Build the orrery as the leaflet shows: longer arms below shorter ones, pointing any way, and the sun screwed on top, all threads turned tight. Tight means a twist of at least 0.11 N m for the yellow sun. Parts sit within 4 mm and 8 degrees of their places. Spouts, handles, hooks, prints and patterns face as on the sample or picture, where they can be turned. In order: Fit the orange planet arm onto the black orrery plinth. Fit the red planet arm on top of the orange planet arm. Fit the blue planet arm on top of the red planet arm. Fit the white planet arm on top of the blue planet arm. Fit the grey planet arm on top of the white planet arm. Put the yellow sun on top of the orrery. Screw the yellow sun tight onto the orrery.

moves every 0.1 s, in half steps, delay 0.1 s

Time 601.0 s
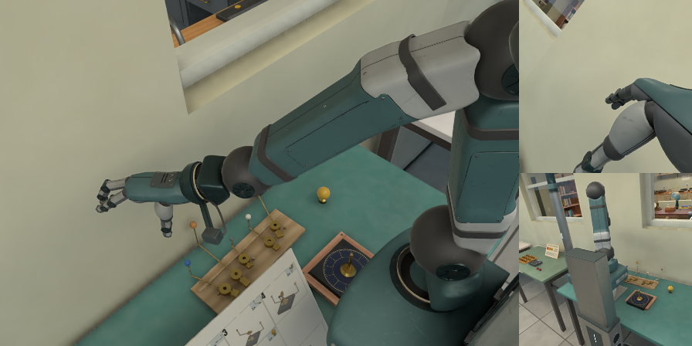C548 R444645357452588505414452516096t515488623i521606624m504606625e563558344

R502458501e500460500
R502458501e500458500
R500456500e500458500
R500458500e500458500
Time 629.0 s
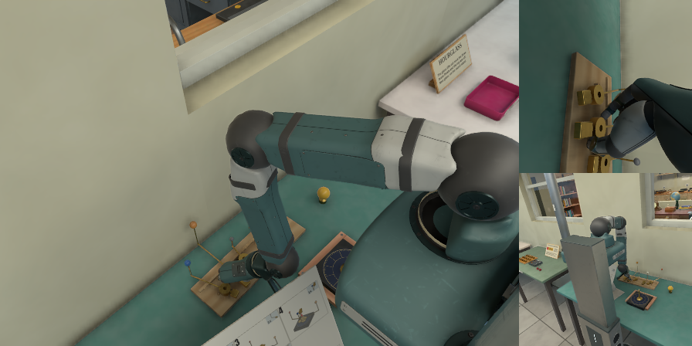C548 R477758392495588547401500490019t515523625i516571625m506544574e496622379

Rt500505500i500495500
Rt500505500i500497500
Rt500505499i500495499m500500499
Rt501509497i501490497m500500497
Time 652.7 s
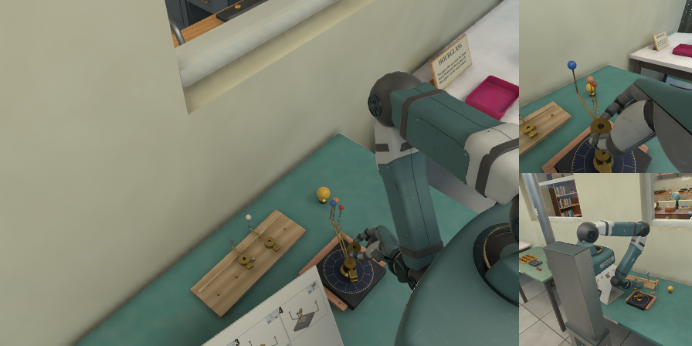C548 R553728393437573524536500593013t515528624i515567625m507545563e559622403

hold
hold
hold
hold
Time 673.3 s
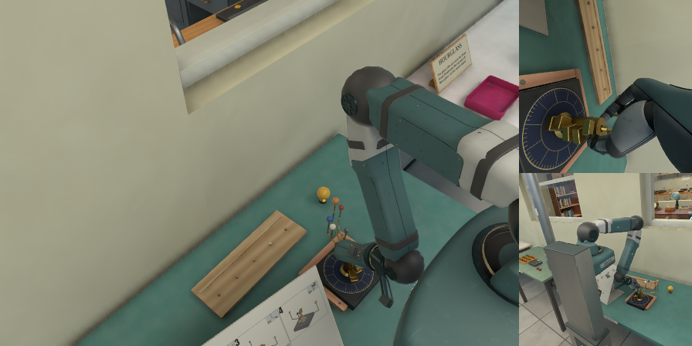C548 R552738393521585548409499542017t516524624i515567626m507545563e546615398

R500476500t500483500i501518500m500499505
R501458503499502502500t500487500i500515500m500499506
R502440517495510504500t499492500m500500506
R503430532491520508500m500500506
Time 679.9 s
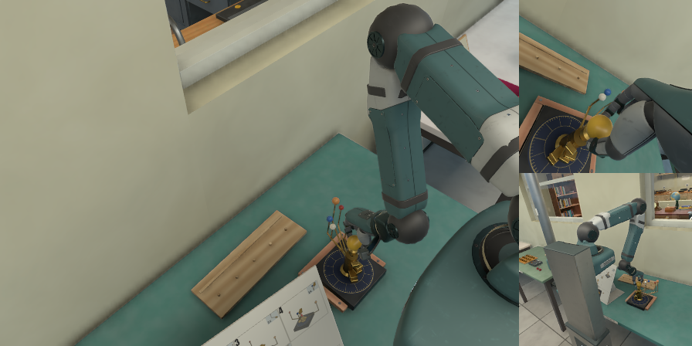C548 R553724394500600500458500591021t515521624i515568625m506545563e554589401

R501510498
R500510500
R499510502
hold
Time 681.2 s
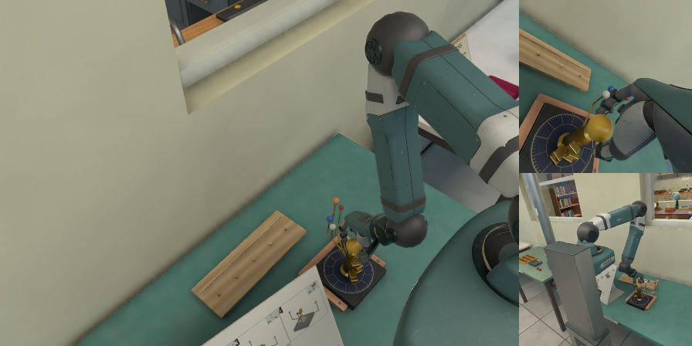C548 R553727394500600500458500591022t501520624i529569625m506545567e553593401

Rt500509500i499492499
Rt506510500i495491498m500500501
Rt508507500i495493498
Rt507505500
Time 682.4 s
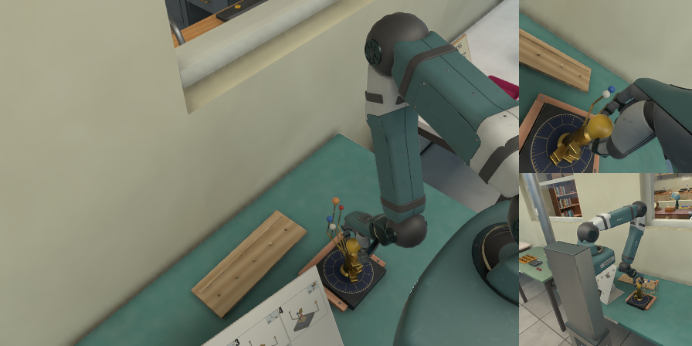C548 R552727394500600500458500591020t512522625i518568625m506545570e553593401

Rt503497499i498502500
Rt502495500i499504500
Rt499496500i501503500
Rt491499500i508501500
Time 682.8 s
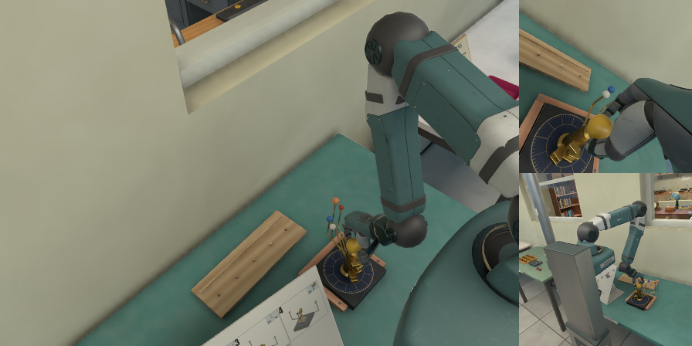C548 R552727394500600500458500591025t517518624i514571625m506545570e553593401

Rt484503500i515497500
Rt482507500i517493500
Rt488509500i511492500
Rt497509500i503492499
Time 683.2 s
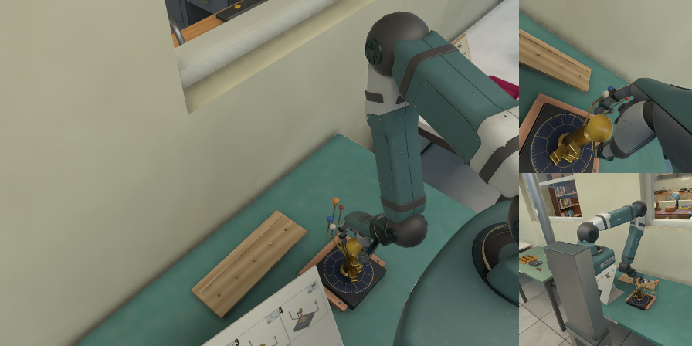C548 R553727394500600500458500591023t501520625i529569626m506545570e553593401

Rt504510499i497491498
Rt506509499i494491498
Rt507506500i495493499
Rt508504500i495494498
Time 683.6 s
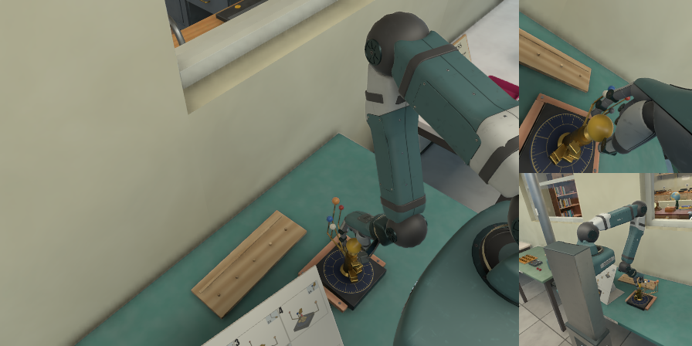C548 R553727394500600500458500591011t498528624i532562625m506545570e553593401

Rt509504500i494495498
Rt510504500i493496498
Rt511504499i491496498
Rt512505499i491495498
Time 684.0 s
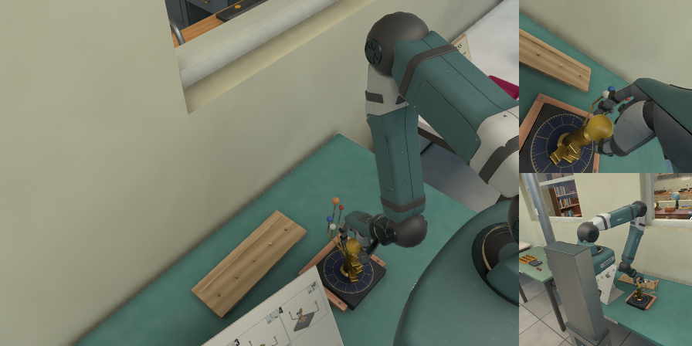C548 R553727394500600500458500591016t504524625i527566626m506545570e553593401

Rt512506498i492494498
Rt510507498i494493498
Rt508508498
R501498498t504499500i498501500
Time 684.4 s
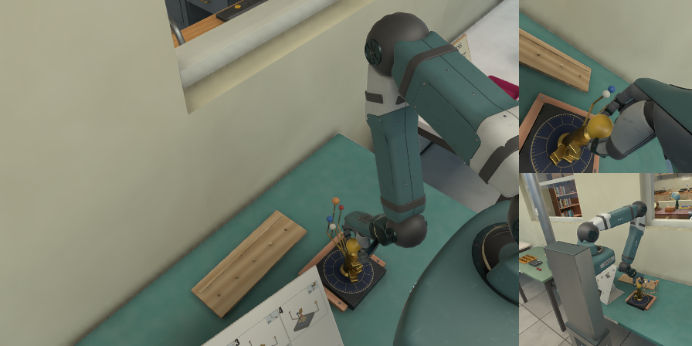C548 R553727394500600500458500591020t514521624i517568625m506545570e553593401

Rt502496500i498504500
Rt501495500i499504500
Rt494497500i504502500
Rt486501500i512499500
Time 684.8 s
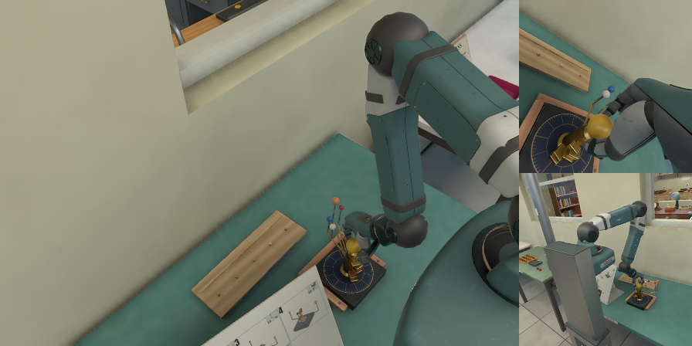C548 R553727394500600500458500591026t517517624i515572625m506545570e553593401

Rt481506500i517494500
Rt484508500i515493500
Rt493509500i507492499
Rt502510500i499491499
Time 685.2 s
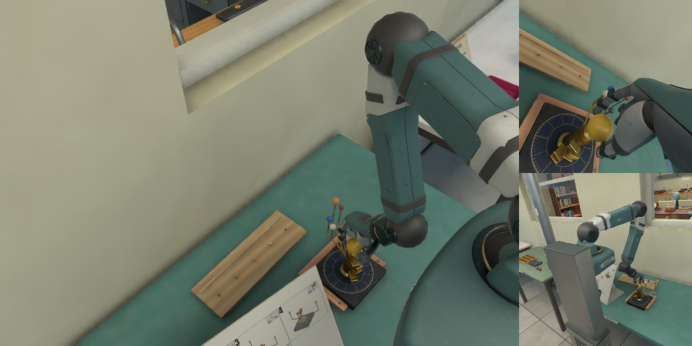C548 R553727394500600500458500591018t496523625i533566626m506545570e553593401

Rt507510499i495490498
Rt508506500i495493499
Rt507504500i495494498
Rt508504500i494495498
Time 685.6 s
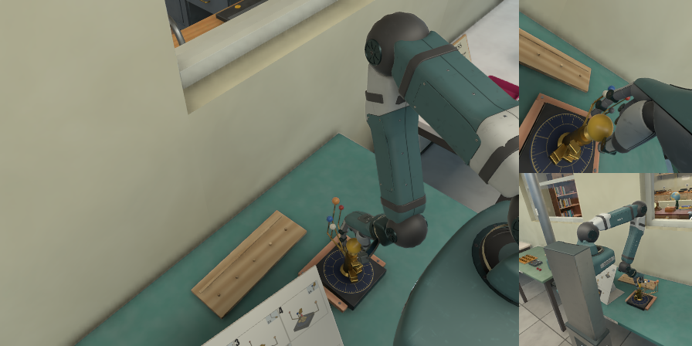C548 R553727394500600500458500591011t499528624i532562625m506545570e553593401

Rt509504499i493495498
Rt511504499i492495498
Rt512504499i491495498
Rt512505499i491494498
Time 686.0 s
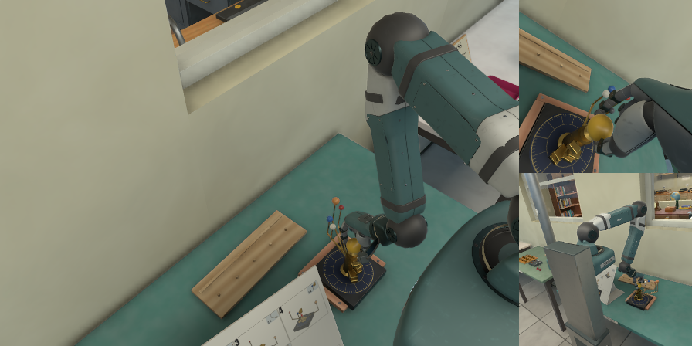C548 R553727394500600500458500591017t505524625i525566626m506545570e553593401

Rt511507498i492493498
Rt509508498
Rt505499500i497500500
Rt502497500i498503500
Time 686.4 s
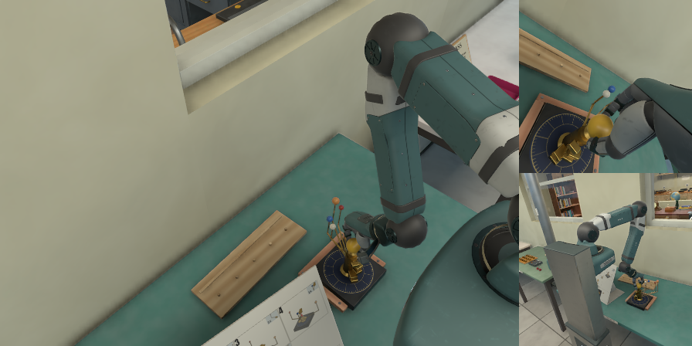C548 R553727394500600500458500591020t516522624i515569625m506545570e553593401

Rt501495500i499504500
Rt497496499i502503499
Rt490499500i510500500
Rt483504500i516496500
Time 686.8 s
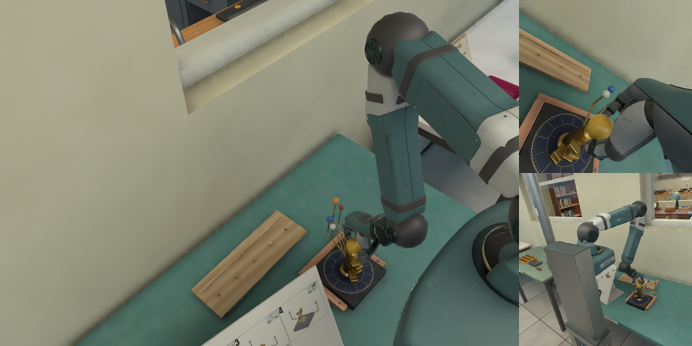C548 R553727394500600500458500591027t515517624i516573625m506545570e553593401

Rt482508500i517492500
Rt489509500i510492500
Rt498509500i501492499
Rt505510499i495491498
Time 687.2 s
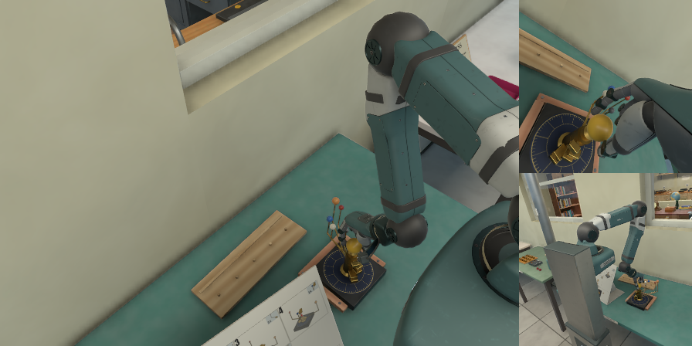C548 R553727394500600500458500591017t497523624i534566625m506545570e553593401

Rt506509499i494491498
Rt507505500i495493498
Rt508504500i495494498
Rt509503500i494495498
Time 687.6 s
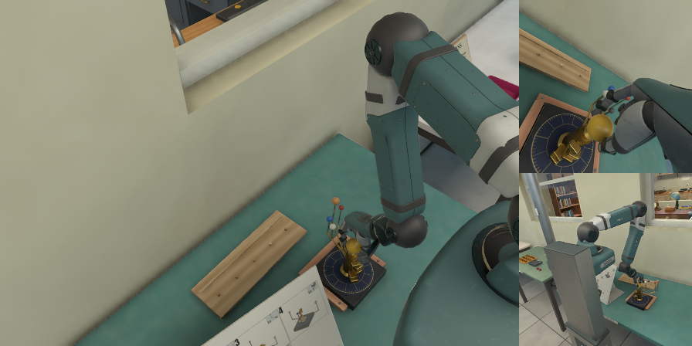C548 R553727394500600500458500591011t499528624i531563625m506545570e553593401

Rt510503499i492495498
Rt511504499i491495498
Rt512505499i491494498
Rt512506499i492493498
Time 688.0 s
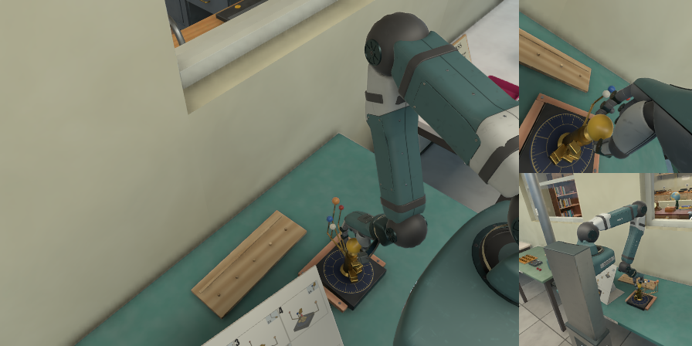C548 R553727394500600500458500591018t507523624i523567626m506545570e553593401

Rt510507498i494492498
Rt508508498i497492498
Rt503498500i498501500
Rt502495500i499504500
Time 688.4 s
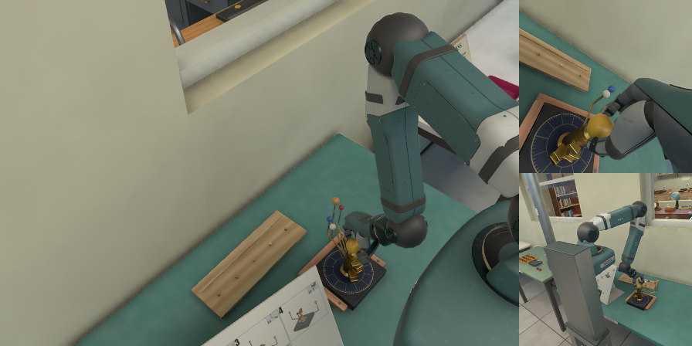C548 R553727394500600500458500591020t516522624i515569625m506545570e553593401

Rt499495500
Rt492497500i506502500
Rt485502500i514498500
Rt482507500i518494500
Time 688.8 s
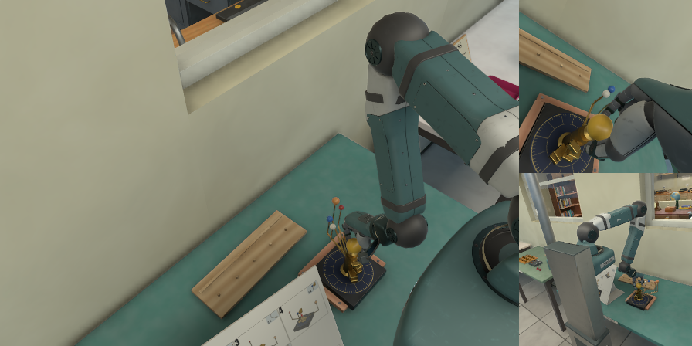C548 R553727394500600500458500591027t512517624i518572626m506545570e553593401

Rt486509499i513492499
Rt495509500i505492499
Rt503509500i498491499
Rt506509500i494491499
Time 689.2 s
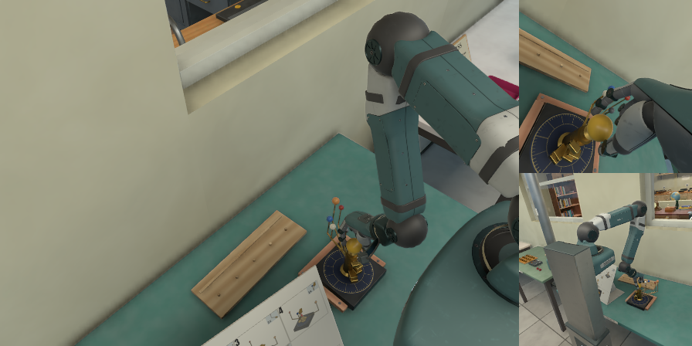C548 R553727394500600500458500591013t497526624i534564625m506545570e553593401

Rt507506500
Rt507504500i495494498
Rt508504500i494494498
Rt510504499i493495497
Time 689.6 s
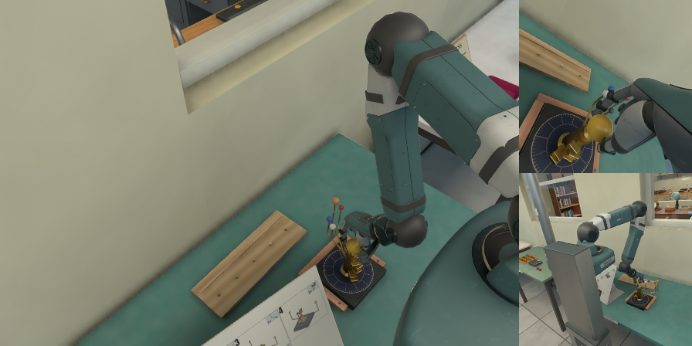C548 R553727394500600500458500591013t500527624i531563626m506545570e553593401

Rt511504499i492495498
Rt512505499i491495498
Rt511506499i491494498
Rt511507498i493493498
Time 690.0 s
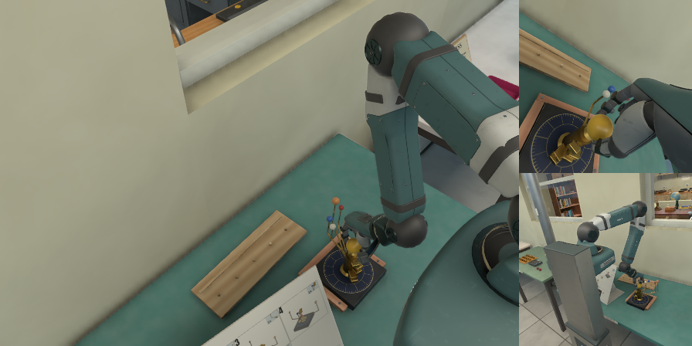C548 R553727394500600500458500591019t509522625i521568626m506545570e553593401

Rt509508498i496492498
Rt504499500i497500500
Rt503496500i499503500
Rt501495500i499504500
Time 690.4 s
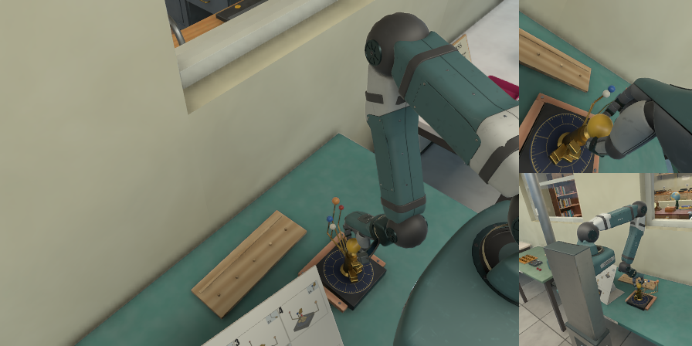C548 R553727394500600500458500591022t516521625i514570626m506545570e553593401

Rt496497500i504502500
Rt488500500i511499500
Rt482505500i517495500
Rt483508499i516492499
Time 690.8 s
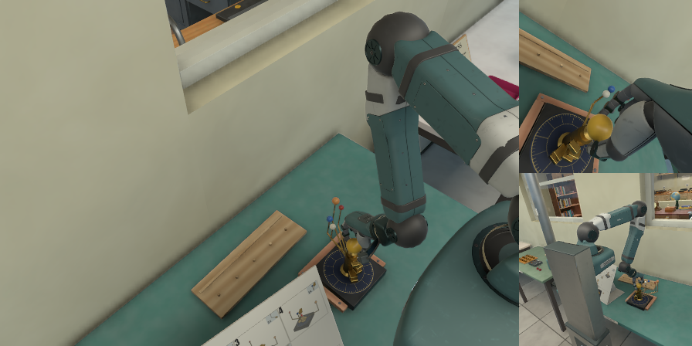C548 R553727394500600500458500591026t509518625i522572626m506545570e553593401

Rt491509499i508492499
Rt500509500i500492499
Rt506509500i495491499
Rt507506501i494492499
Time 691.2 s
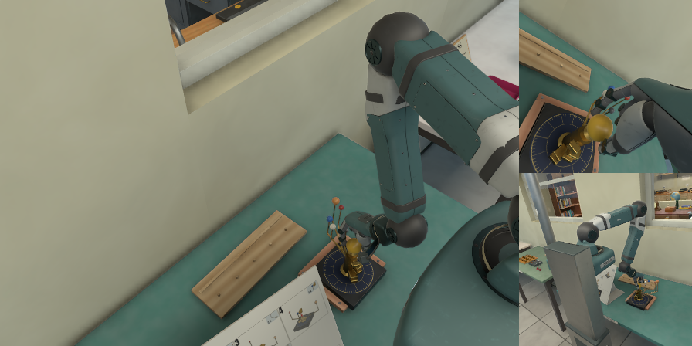C548 R553727394500600500458500591011t498528624i533563625m506545570e553593401

Rt507505500
Rt507504500i494494498
Rt509504499i493495497
Rt510504499i492495497
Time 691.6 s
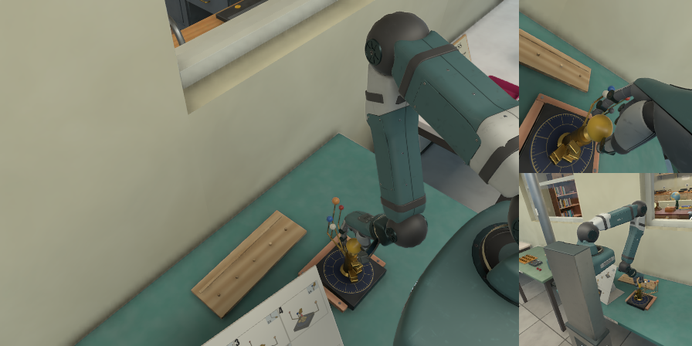C548 R553727394500600500458500591013t500527625i531563626m506545570e553593401

Rt511504499i491495498
Rt511505499i491494498
Rt511506498i492493498
Rt510508498i495492498
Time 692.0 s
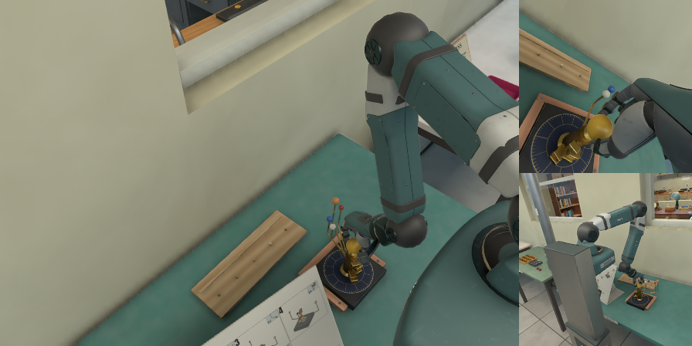C548 R553727394500600500458500591020t510522625i519568625m506545570e553593401

Rt506500500i497499500
Rt503498500i498502500
Rt502495500i499504500
Rt498496500i501503500
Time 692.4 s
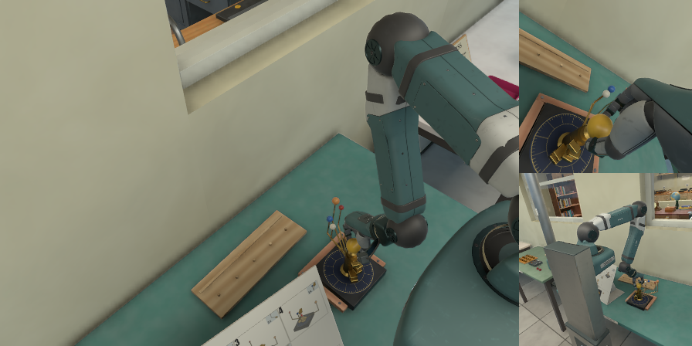C548 R553727394500600500458500591023t517520625i514571625m506545570e553593401

Rt491498500i508501500
Rt483503500i515496500
Rt482508500i517493500
Rt488509499i512492499
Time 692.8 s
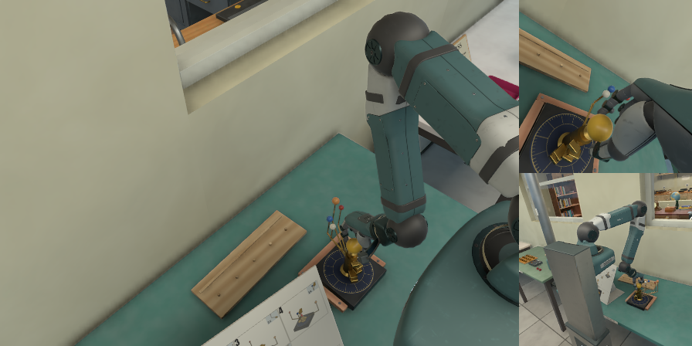C548 R553727394500600500458500591026t508517625i523572626m506545570e553593401

Rt497509500i503492499
Rt504509500i497491499
Rt506509500i494491499
Rt507505500
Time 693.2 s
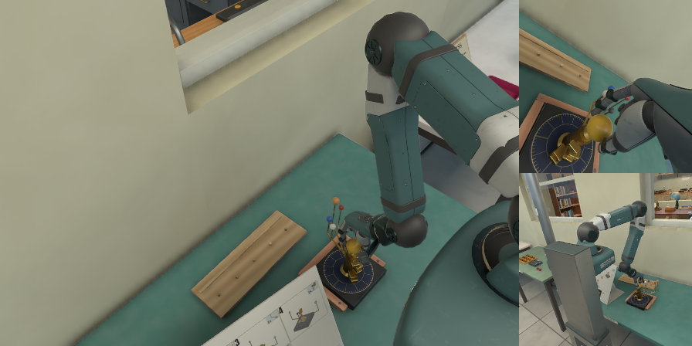C548 R553727394500600500458500591011t498528625i533563625m506545570e553593401

Rt507504500i494494498
Rt509504500i494495498
Rt510504499i493495497
Rt511504499i492495498
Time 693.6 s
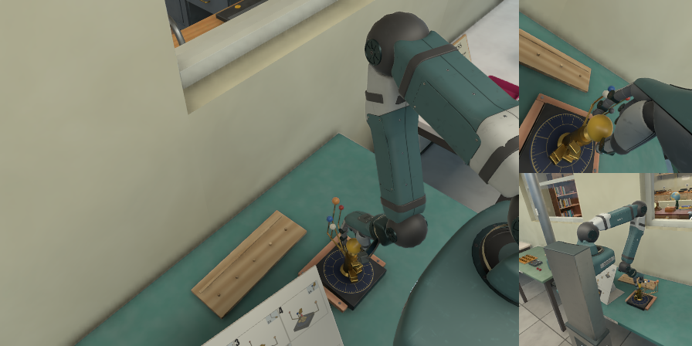C548 R553727394500600500458500591014t502525625i529565626m506545570e553593401

Rt512505499i491495498
Rt511506498i491494498
Rt510507498i493493498
Rt508508498
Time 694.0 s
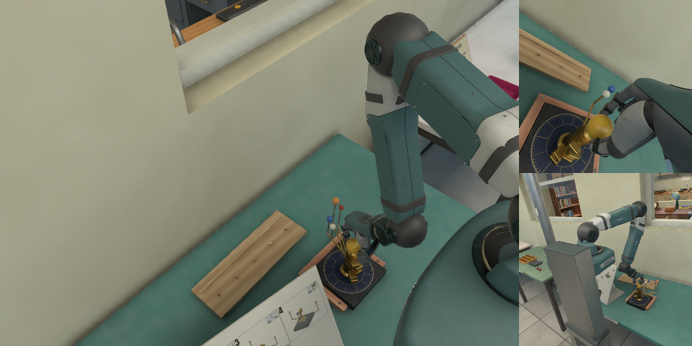C548 R553727394500600500458500591020t511522625i519568626m506545570e553593401

Rt504499500i498501500
Rt502496500i499504500
Rt500495500
Rt494497500i505502500
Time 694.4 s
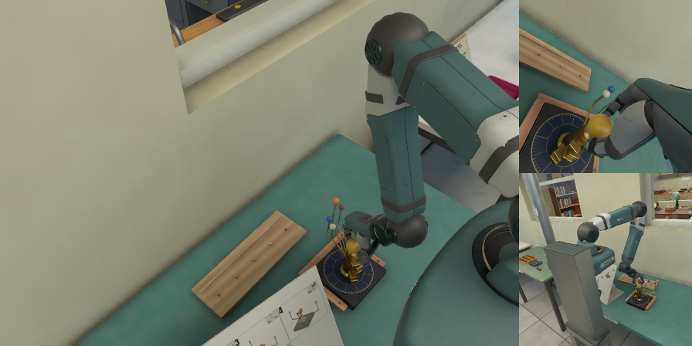C548 R553727394500600500458500591024t517519624i515572625m506545570e553593401

Rt486501500i512498500
Rt481506500i517494500
Rt484508500i515492500
Rt493509499i506492499
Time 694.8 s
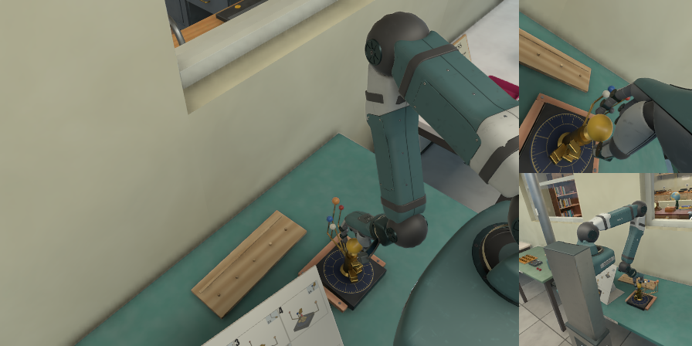C548 R553727394500600500458500591022t500520625i530569626m506545570e553593401

Rt502510499i499491498
Rt507510499i495491498
Rt508505500i495493498
Ri494494499
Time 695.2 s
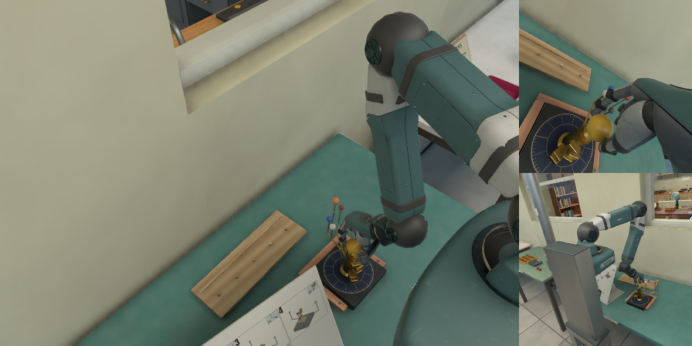C548 R553727394500600500458500591010t498529624i533562625m506545570e553593401

Rt508504500i494494498
Rt509504500i493495498
Rt511504499i492495498
Rt512504499i491495498
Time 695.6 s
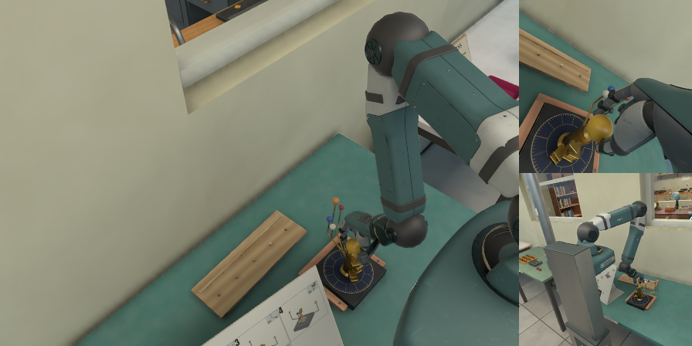C548 R553727394500600500458500591015t503525625i528566625m506545570e553593401

Rt512505499i491494498
Rt511507498i492493498
Rt509508498
Rt505500500i497500500
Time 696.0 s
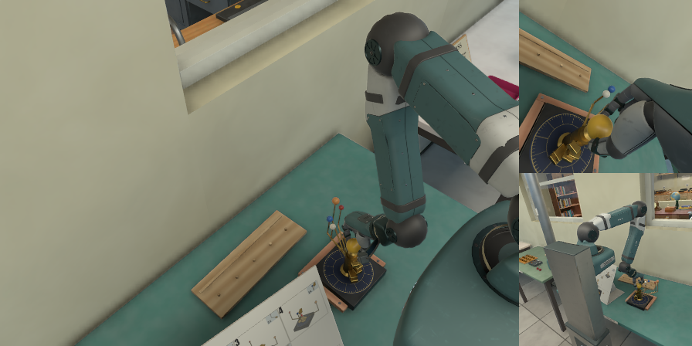C548 R553727394500600500458500591020t514522625i516569625m506545570e553593401

Rt503497500i499502500
Rt501495500i499504500
Rt497496500i502502500
Rt489499500i509500500
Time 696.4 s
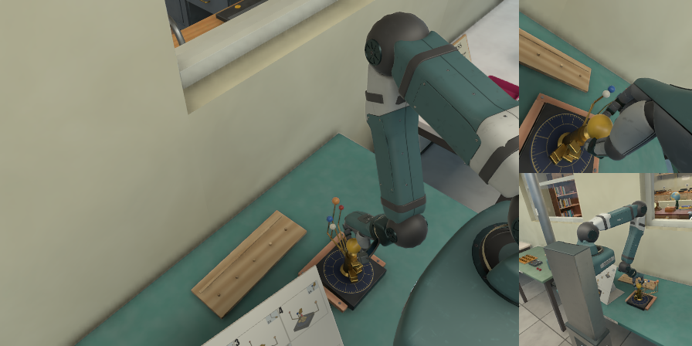C548 R553727394500600500458500591026t517518625i514572625m506545570e553593401

Rt483504500i516496500
Rt482508499i517493499
Rt489509499i510492499
Rt498509500i501492499
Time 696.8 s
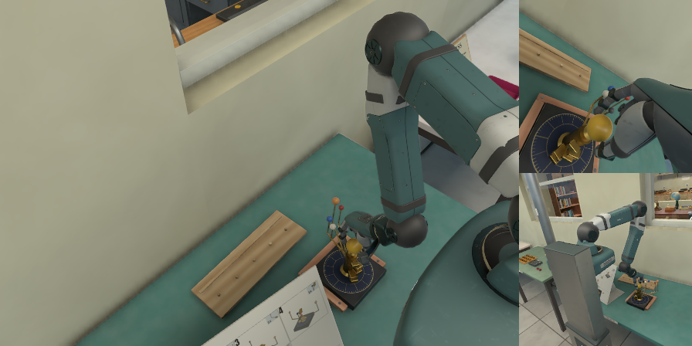C548 R553727394500600500458500591019t498522624i532567625m506545570e553593401

Rt505510500i496491499
Rt507509500i495491499
Rt507505500i495493498
Rt508504500i494494498
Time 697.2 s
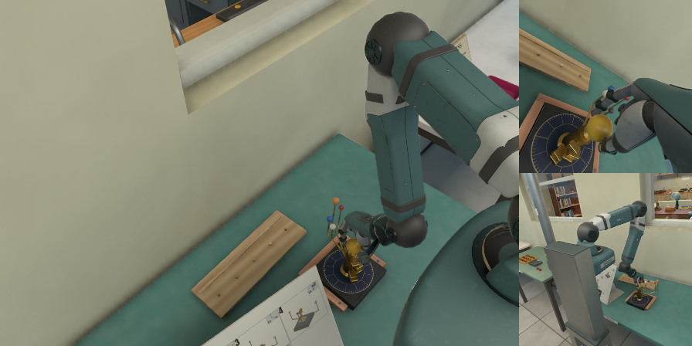C548 R553727394500600500458500591011t498528624i532563625m506545570e553593401

Rt509503500i493495498
Rt510503499i492495498
Rt511504499i491495498
Rt512505499i491494498
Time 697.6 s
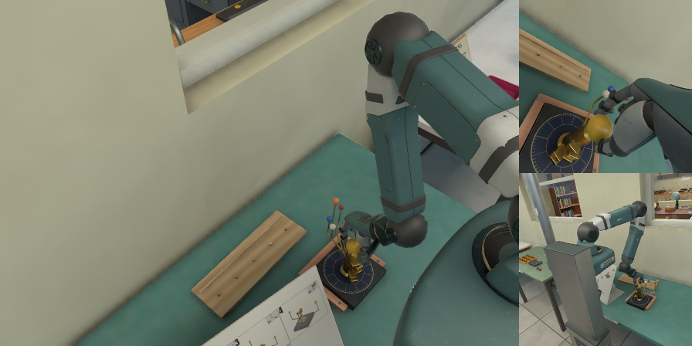C548 R553727394500600500458500591017t504524624i526566626m506545570e553593401

Rt511506499i492493498
Rt510507498i494492498
Rt508508498
Rt504498500i499501500
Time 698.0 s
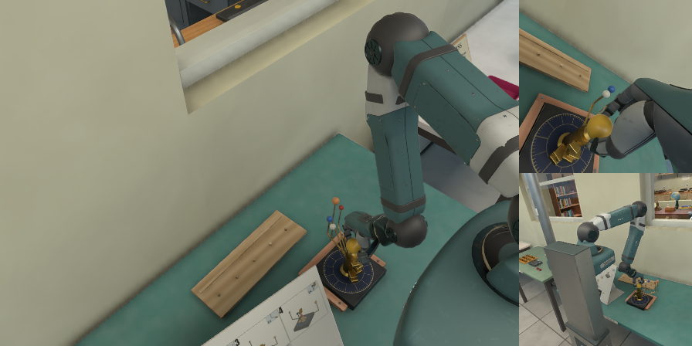C548 R553727394500600500458500591021t515521624i515569625m506545570e553593401

Rt502495500i500504500
Rt499496500
Rt492498500i506501500
Rt485502500i514498500
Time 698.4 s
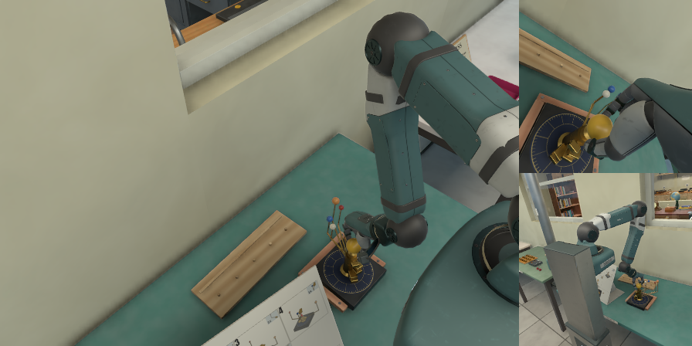C548 R553727394500600500458500591026t516517624i515572625m506545570e553593401

Rt482506500i518494500
Rt486508499i513492499
Rt495509500i505492499
Rt502510500i497491499
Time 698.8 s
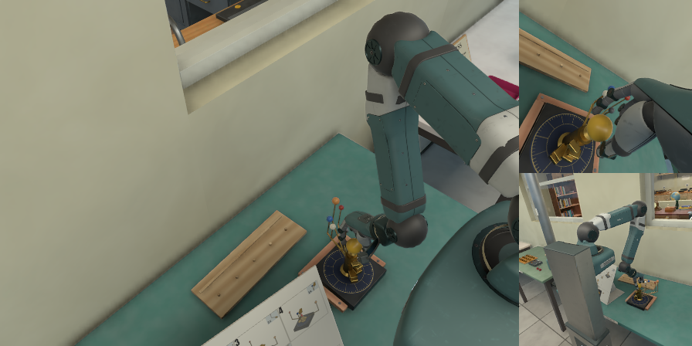C548 R553727394500600500458500591017t497523624i534566625m506545570e553593401

Rt506510500i494491499
Rt507506500
Rt508504500i495494498
Rt508504500i494494498
